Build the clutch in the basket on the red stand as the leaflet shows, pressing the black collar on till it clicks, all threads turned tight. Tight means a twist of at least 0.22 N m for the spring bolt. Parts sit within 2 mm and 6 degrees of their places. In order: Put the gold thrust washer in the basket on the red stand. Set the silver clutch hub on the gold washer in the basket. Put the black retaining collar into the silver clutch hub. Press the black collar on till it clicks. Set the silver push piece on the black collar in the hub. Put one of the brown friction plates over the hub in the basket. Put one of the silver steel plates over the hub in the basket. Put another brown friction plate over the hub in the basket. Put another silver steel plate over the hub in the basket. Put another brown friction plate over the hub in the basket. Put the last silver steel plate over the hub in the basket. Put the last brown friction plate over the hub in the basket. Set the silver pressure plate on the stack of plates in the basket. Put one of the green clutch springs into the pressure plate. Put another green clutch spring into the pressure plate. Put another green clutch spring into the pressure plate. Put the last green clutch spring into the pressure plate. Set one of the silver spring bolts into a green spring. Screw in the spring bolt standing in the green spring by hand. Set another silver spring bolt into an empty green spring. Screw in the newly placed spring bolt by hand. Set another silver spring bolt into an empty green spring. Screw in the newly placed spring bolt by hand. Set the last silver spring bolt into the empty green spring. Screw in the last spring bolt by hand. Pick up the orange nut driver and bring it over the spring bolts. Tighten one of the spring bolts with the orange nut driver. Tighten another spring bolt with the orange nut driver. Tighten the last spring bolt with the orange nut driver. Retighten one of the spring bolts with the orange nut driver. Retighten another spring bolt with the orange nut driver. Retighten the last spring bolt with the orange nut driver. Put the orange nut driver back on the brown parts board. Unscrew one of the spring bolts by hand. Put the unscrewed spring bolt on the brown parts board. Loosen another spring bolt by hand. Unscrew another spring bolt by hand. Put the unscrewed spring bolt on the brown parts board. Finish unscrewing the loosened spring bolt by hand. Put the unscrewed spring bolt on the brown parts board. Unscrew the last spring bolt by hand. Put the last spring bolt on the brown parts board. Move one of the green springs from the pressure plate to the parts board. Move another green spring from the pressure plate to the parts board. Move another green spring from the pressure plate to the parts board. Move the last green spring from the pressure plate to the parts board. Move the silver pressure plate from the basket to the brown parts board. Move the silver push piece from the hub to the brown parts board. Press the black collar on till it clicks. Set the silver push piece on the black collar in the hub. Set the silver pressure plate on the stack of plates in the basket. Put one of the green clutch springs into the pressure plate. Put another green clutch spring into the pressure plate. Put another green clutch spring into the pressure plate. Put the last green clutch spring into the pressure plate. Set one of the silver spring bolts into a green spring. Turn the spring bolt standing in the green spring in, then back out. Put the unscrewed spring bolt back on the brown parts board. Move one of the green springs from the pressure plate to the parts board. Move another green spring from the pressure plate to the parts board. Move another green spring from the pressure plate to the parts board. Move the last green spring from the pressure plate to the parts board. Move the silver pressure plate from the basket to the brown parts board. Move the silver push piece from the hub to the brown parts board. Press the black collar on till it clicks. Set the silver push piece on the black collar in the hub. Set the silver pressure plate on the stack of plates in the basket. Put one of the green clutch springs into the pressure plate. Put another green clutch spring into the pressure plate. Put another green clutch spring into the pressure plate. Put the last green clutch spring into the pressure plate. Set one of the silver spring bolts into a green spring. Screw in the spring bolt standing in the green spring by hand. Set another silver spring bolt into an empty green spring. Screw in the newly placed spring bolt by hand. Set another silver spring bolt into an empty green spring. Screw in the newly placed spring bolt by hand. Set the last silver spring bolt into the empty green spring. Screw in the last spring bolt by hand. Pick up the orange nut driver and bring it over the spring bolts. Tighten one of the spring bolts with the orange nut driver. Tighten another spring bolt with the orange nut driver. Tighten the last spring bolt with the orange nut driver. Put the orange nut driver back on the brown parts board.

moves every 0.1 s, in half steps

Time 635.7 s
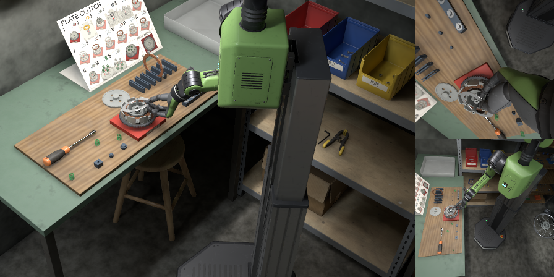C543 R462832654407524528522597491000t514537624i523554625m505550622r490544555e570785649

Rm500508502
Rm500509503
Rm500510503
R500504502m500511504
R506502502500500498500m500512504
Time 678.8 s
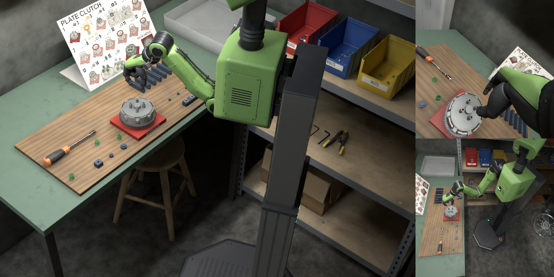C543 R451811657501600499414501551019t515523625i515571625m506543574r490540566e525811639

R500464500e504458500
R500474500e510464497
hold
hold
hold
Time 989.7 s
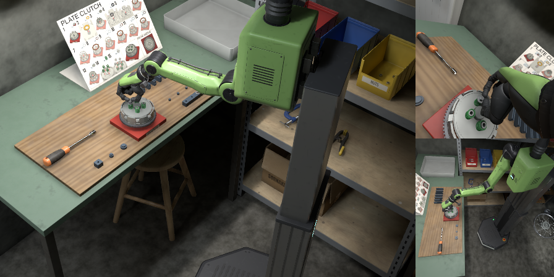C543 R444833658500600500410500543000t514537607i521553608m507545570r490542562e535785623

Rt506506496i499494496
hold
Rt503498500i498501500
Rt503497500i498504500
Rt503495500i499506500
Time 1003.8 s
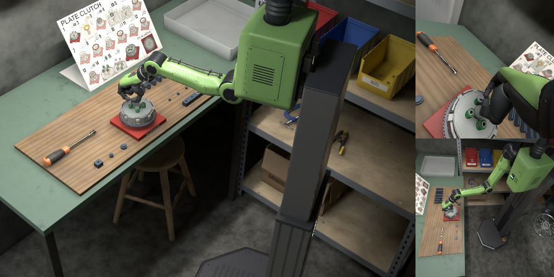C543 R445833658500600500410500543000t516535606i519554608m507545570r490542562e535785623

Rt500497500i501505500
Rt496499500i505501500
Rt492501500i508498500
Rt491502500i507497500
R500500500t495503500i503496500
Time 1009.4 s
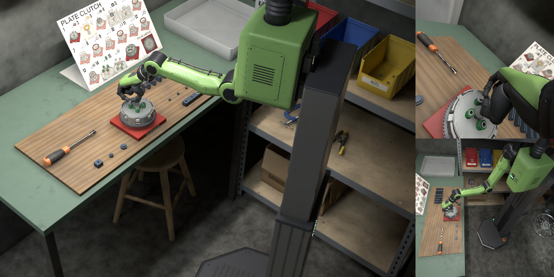C543 R445833658500600500410500543000t515536606i520553608m507545570r490542562e535785623

Rt503497500i498504500
Rt503496500i498506501
Rt501497500i500505501
Rt496499500i504502500
Rt492501500i508499500
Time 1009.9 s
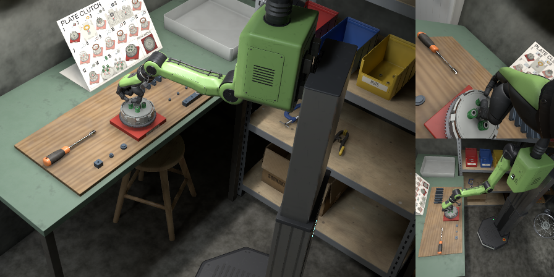C543 R444833658500600500410500543004t517532606i520559608m507545570r490542562e535785623

Rt491502500i508497500
Rt494503500i504496500
Rt500505499i499494498
Rt505508498i496491497
Rt507509497i495491496
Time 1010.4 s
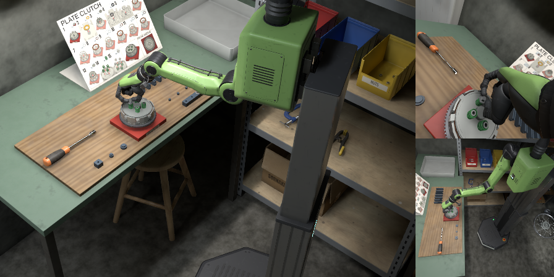C543 R444833658500600500410500543000t510537606i526552607m507545570r490542562e535785623

Rt506505499
Rt506505498
hold
Rt507505497
Ri495494496
Rt508505496
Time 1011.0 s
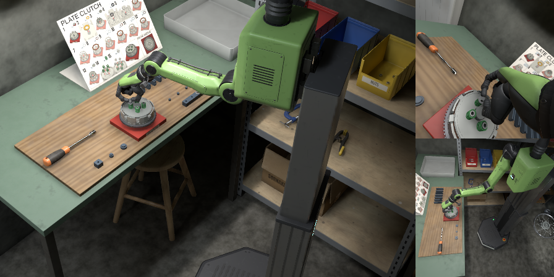C543 R444833658500600500410500543000t513537607i523553609m507545570r490542562e535785623

Rt508506496
Ri499494496
hold
Rt503497500i498503500
Rt503496500i498506500
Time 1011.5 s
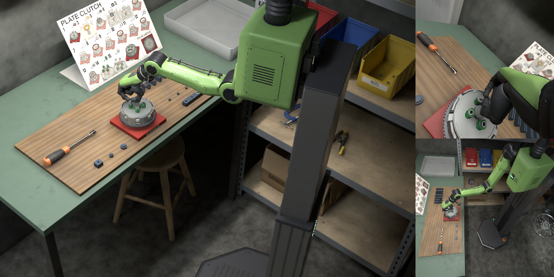C543 R445833658500600500410500543000t516536606i519554608m507545570r490542562e535785623

R500500496t503495500i499506500
Rt499498500i503503500
Rt494500500i507500500
Rt491502500i508497500
Rt492502500i505496500
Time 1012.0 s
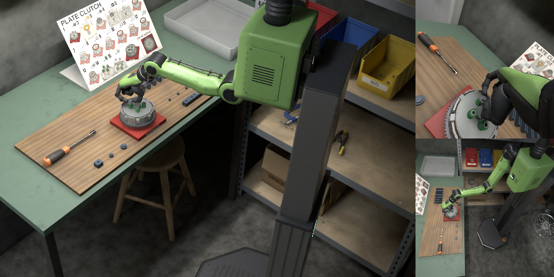C543 R445833658500600500410500543002t510534606i526557608m507545570r490542562e536785623

Rt497504500i501495499
Rt503506499i497493498
Rt507509498i495491497
Rt507506499
Rt506505498
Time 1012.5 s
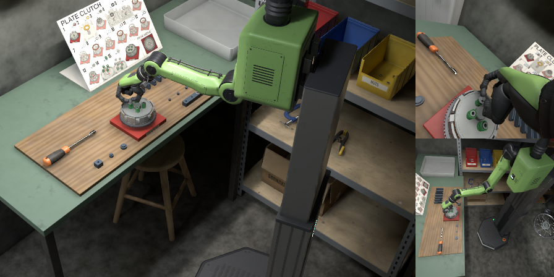C543 R444833658500600500410500543000t511537607i526552609m507545570r490542562e535785623

Rt506505497i495494495
Rt506505497
Rt507505497
Rt507506496i499494496
Ri499495497
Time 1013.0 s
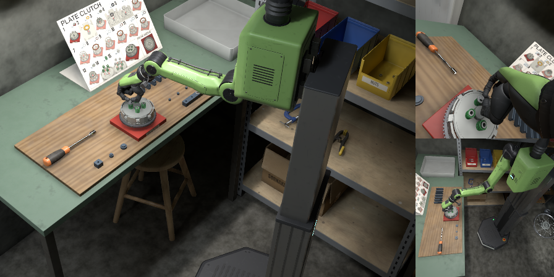C543 R445833658500600500410500543000t514537606i521553608m507545570r490542562e535785623

Rt506506497
hold
Rt503497500i500502500
Rt503496500i499505500
Rt503495500i499506500
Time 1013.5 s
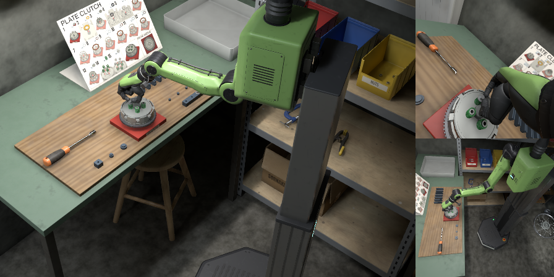C543 R445833658500600500410500543001t517534606i519556608m507545570r490542562e536785623

Rt500497500i501504500
Rt495499500i505501500
Rt492501500i508498500
Rt491502500i507497500
Rt495503500i503496500
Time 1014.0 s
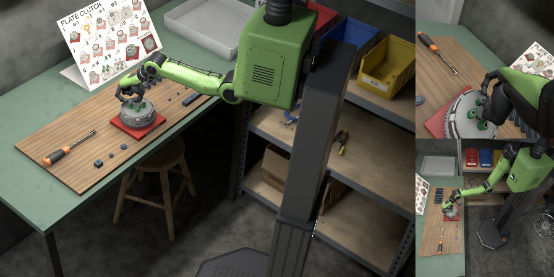C543 R445833658500600500410500543002t509534606i527556608m507545570r490542562e535785623

Rt501506499i498494499
Rt506508498i495491497
Rt506509498i495491497
Rt506505499i496493497
Rt506505498
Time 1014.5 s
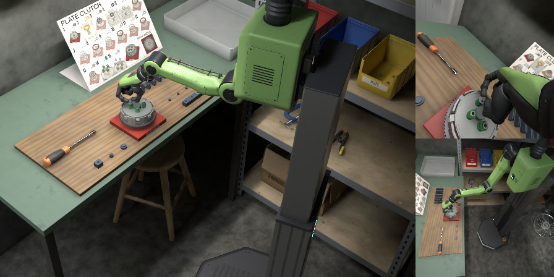C543 R444833658500600500410500543000t511537607i524553609m507545570r490542562e535785623

Rt507505497
Ri497494495
Rt507506496i497494495
Ri497494495
Rt507506496
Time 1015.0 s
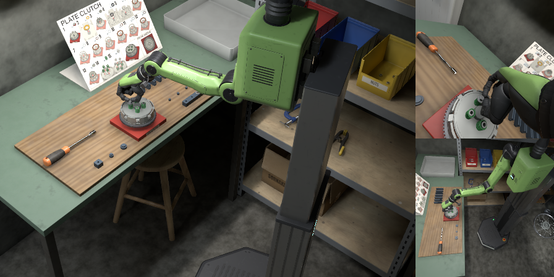C543 R445833658500600500410500543000t515537606i521553608m507545570r490542562e535785623

hold
Ri500494497
Rt503497500i498503500
Rt503495500i498506500
Rt502495500i499506500
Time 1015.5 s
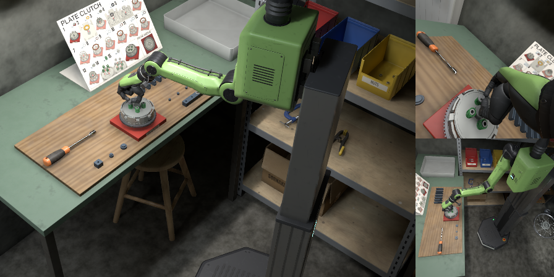C543 R445833658500600500410500543002t518533606i519557608m507545570r490542562e536785623

Rt497498500i503503500
Rt493501500i507499500
Rt491502500i508497500
Rt494502500i505496500
R500500500t499504500i500495500
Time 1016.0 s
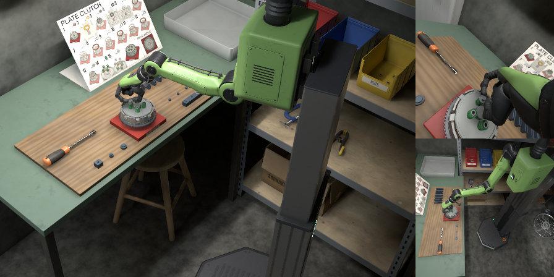C543 R445833658500600500410500543001t509534606i527555608m507545570r490542562e535785623

Rt504507499i496492498
Rt506509498i495491497
Rt506505499
Rt506505498
Rt506505497i495494495
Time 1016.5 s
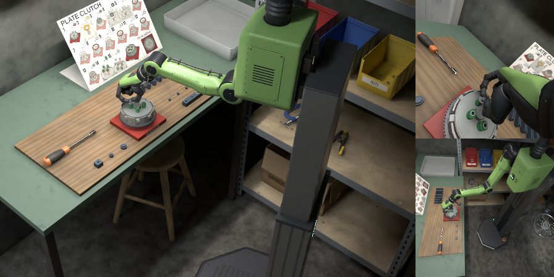C543 R444833658500600500410500543000t511537607i526552609m507545570r490542562e535785623

Rt506505497
Rt507505497
Ri499494496
Rt506506496i499494496
hold
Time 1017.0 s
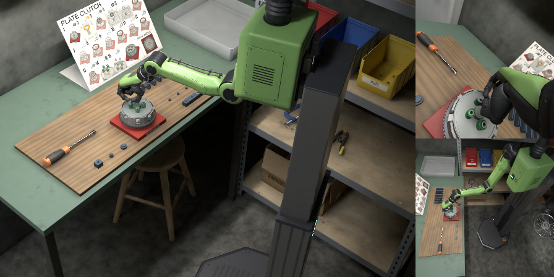C543 R445833658500600500410500543000t515537606i519553608m507545570r490542562e535785623

hold
Rt503497500i500503500
Rt503496500i499506500
Rt503495500
Rt499498500i502504500
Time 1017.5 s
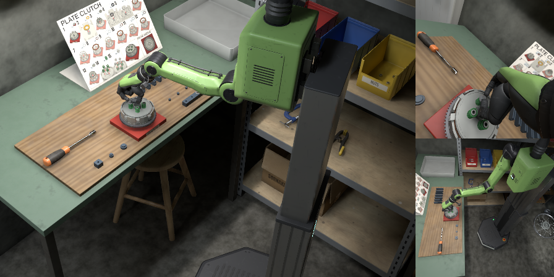C543 R445833658500600500410500543004t518533606i518558608m507545570r490542562e536785623

Rt494500500i505500500
Rt491501500i508498500
Rt492502501i507497501
Rt497503500i503495500
Rt502506499i498493498
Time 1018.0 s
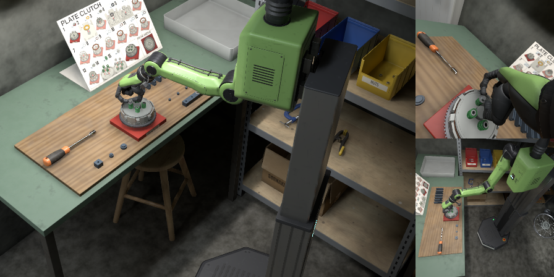C543 R445833658500600500410500543000t509535606i527554608m507545570r490542562e536785623

Rt506509497i495491496
Rt507506499i495492497
hold
Rt506505498
Rt506505497i496494495
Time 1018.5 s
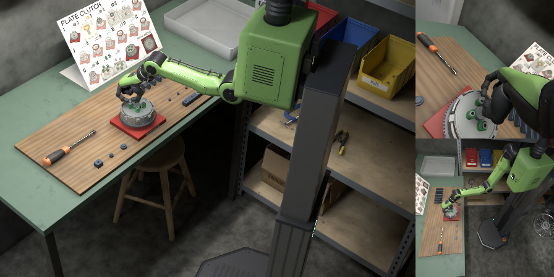C543 R444833658500600500410500543000t512537607i524553609m507545570r490542562e535785623

Rt507506496
hold
Rt506506496i499494496
hold
Rt505506496
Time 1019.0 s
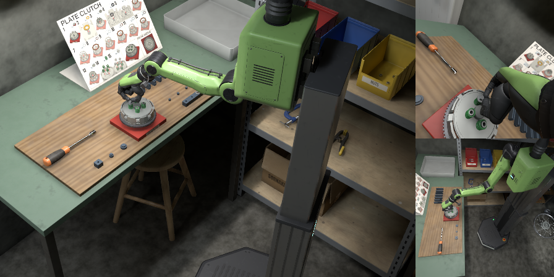C543 R445833658500600500410500543000t515537606i519553607m507545570r490542562e535785623

Rt503497500i500502500
Ri499504501
Rt503495500i499507501
Rt501497500i501505500
Rt496499500i504502500
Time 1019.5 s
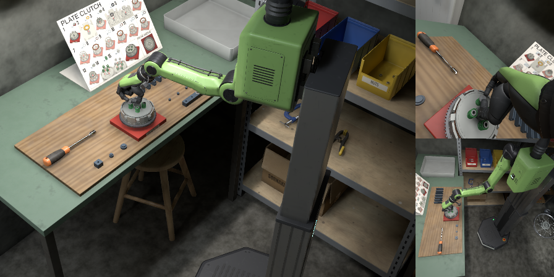C543 R445833658500600500410500543005t518532606i519559608m507545570r490542562e536785623

Rt492501500i507498500
Rt491502500i507497500
R500500500t494503500i504496500
Rt500505500i500494499
Rt505508498i496492497
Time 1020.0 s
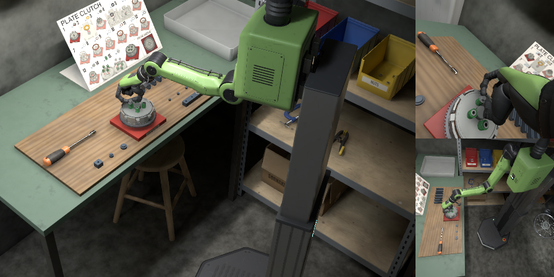C543 R445833658500600500410500543000t509536606i526553608m507545570r490542562e535785623

Rt507509497i495491496
Rt506505499i496493497
Rt506505498
Rt506505497
Rt507505497i495494495
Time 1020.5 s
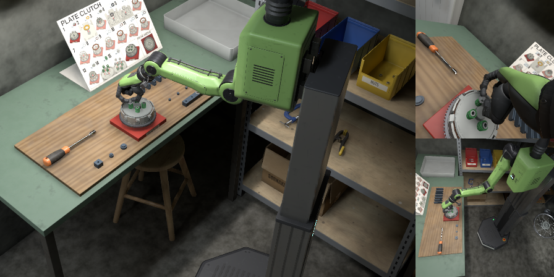C543 R444833658500600500410500543000t511537607i526552609m507545570r490542562e535785623

hold
Rt508505496
Rt507506496
Ri499494496
hold
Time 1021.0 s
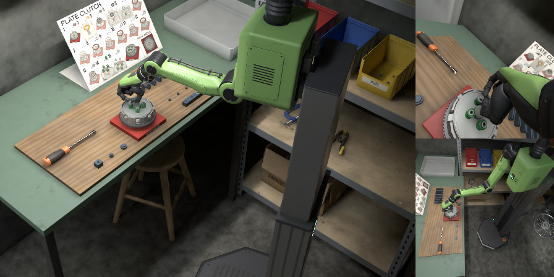C543 R445833658500600500410500543000t515537606i520553608m507545570r490542562e535785623

Rt503497500i498503500
Rt503496500i498506500
Rt503495500
Rt498498500i502503500
Rt494500500i507500500
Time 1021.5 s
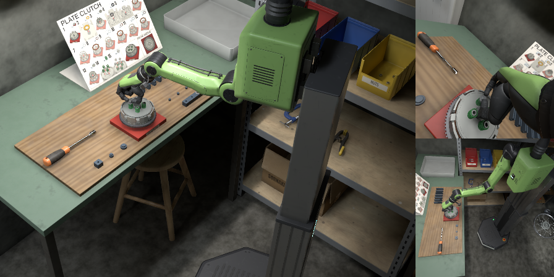C543 R445833657500600500410500543004t516532606i520559608m507545570r490542562e535785623

Rt491502500i509497500
Rt493502500i506496500
Rt498504500i501495500
Rt503507499i496493498
Rt506509498i495491497
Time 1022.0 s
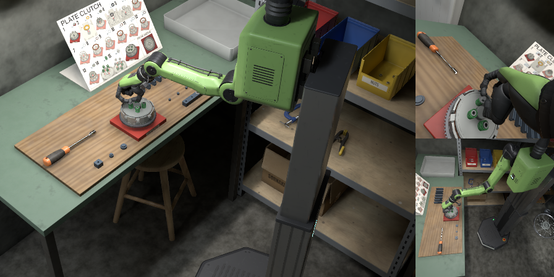C543 R444833658500600500410500543000t510537606i526553608m507545570r490542562e535785623

Rt506506499
Rt506505498i496493496
Rt506505497
Rt506505497i495494495
Rt507505497
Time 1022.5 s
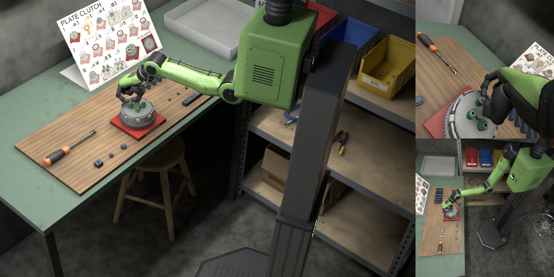C543 R444833658500600500410500543000t512537607i523553609m507545570r490542562e535785623

hold
Rt507506496
Ri499494496
Rt506506496
Rt503498500i498501500
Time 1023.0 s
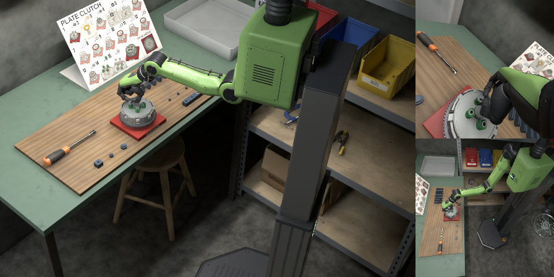C543 R445833658500600500410500543000t515537606i520553608m507545570r490542562e535785623

Rt503497500i498505500
Rt503496500i498506500
Rt500497500i501504500
Rt495499500i505501500
Rt492501500i508498500
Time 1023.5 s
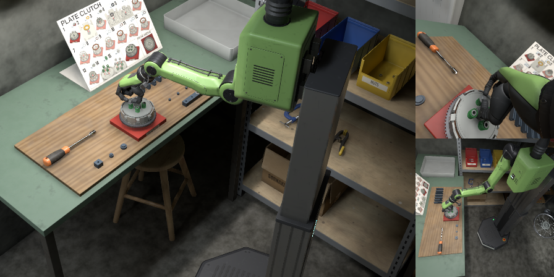C543 R445833658500600500410500543004t515532606i522558608m507545570r490542562e536785623

Rt491502500i507497500
Rt495503500i503496500
Rt501506499i498494498
Rt506508498i495491497
Rt506508497i495491496
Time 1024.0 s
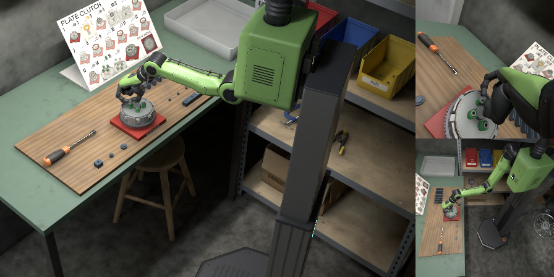C543 R444833658500600500410500543000t510537606i525553608m507545570r490542562e535785623

Rt506505499i496493497
Rt506505498
Rt507505497
hold
Rt507506496i497493495
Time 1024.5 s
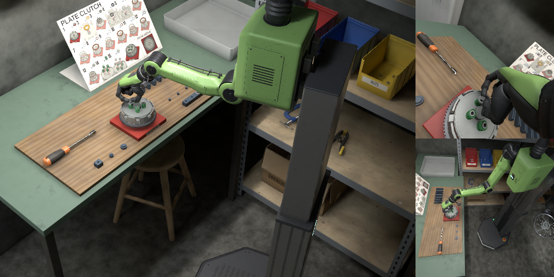C543 R444833658500600500410500543000t513536607i524553609m507545570r490542562e535785623

Rt507506496
Ri497493495
hold
Rt506506497
Rt503497500i498503500
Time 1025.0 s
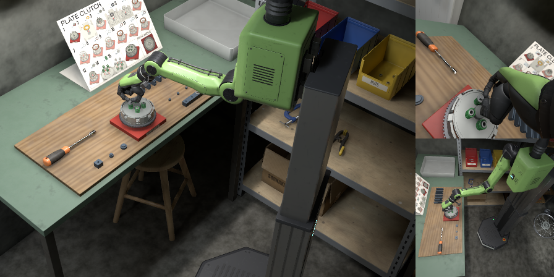C543 R445833658500600500410500543000t515537606i520553608m507545570r490542562e535785623

Rt503496500i498506500
Rt502496500i499506500
Rt498498500i503503500
Rt493500500i507499500
Rt491502500i508497500
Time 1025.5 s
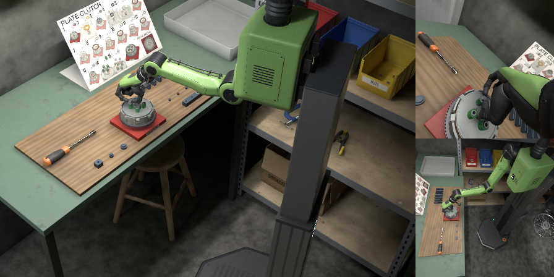C543 R445833658500600500410500543003t513533606i524558608m507545570r490542562e535785623

Rt493503500i504496500
Rt499504500i500495499
Rt504507499i496492498
Rt506509498i495491497
Rt506505499i496493497
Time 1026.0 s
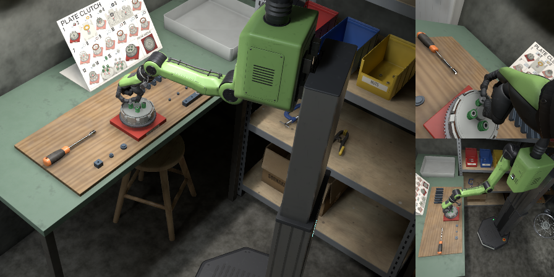C543 R444833658500600500410500543000t510537607i525552609m507545570r490542562e535785623

Rt506505498
Rt506505497
Rt507505497i496494495
hold
Rt508506496i496494495
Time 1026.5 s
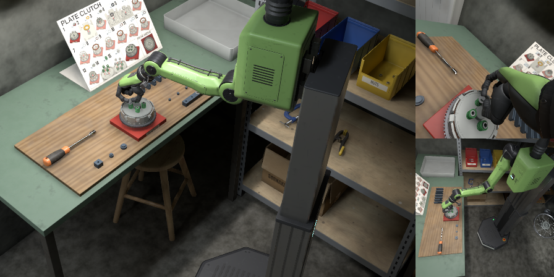C543 R444833658500600500410500543000t512536607i524553609m507545570r490542562e535785623

Ri496493495
Rt507507496
Ri499493496
Rt502499499i500501499
Rt502498499i500504499
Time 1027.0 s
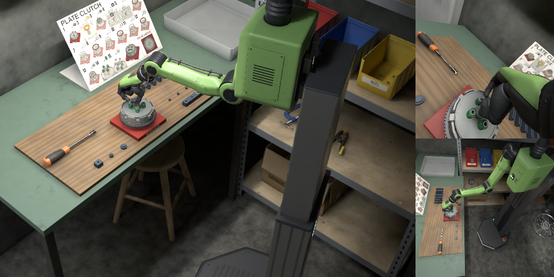C543 R445833658500600500410500543000t518534606i519555608m507545570r490542562e535785623

Rt501497499i499505499
Rt498498500i502503500
Rt494500500i506500500
Rt491502500i508498500
Rt491502500i506497500
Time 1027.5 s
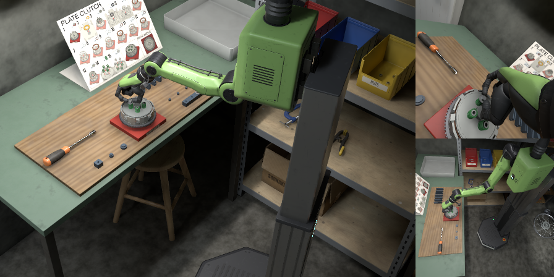C543 R445833658500600500410500543003t511533606i525557608m507545570r490542562e536785623

Rt496503500i502496500
Rt502506499i498493498
R500500500t506509498i495491497
Rt507507499i495492497
hold
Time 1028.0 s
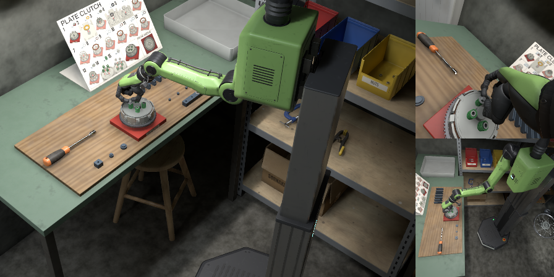C543 R444833658500600500410500543000t510537607i524553609m507545570r490542562e535785623

Rt507505498
Ri497494496
Rt507505496
hold
Rt506506496
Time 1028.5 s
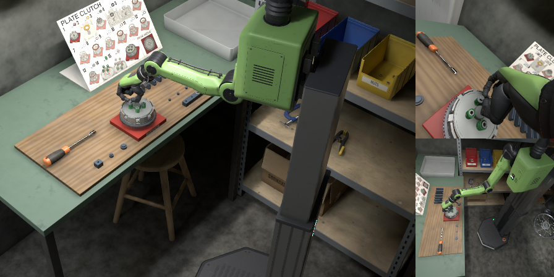C543 R445833658500600500410500543000t514537606i521553609m507545570r490542562e535785623

Rt506506497i499494496
hold
Rt503497500i498501499
Ri498504500
Rt503495500i498506500
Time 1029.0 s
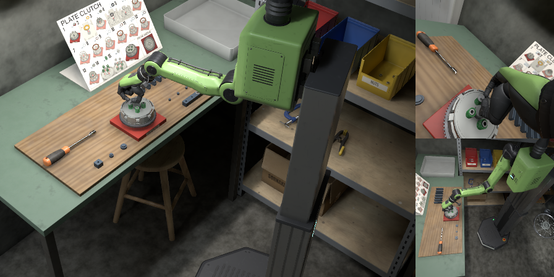C543 R445833658500600500410500543001t517534606i519555608m507545570r490542562e536785623

Rt501497500i501505500
Rt496499500i504502500
Rt492501500i507499500
Rt491502500i507497500
Rt494503500i504496500
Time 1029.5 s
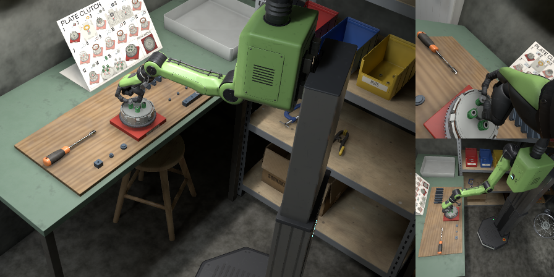C543 R445833658500600500410500543002t509533606i526557608m507545570r490542562e536785623

Rt500505500i500494499
Rt505508498i496491497
Rt507509497i495491496
Rt506505499i496493497
Rt506505498
Rt506505497
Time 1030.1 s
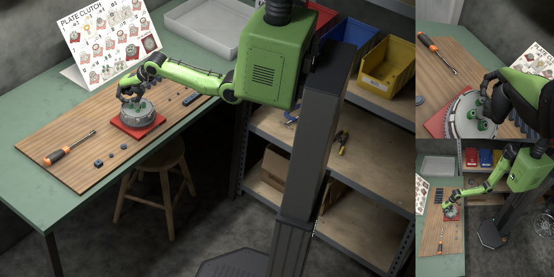C543 R444833658500600500410500543000t511537607i526552609m507545570r490542562e535785623

Rt507505497i495494495
Rt507505496
Rt507506496
Rt507507496
Rt507507496i499493496
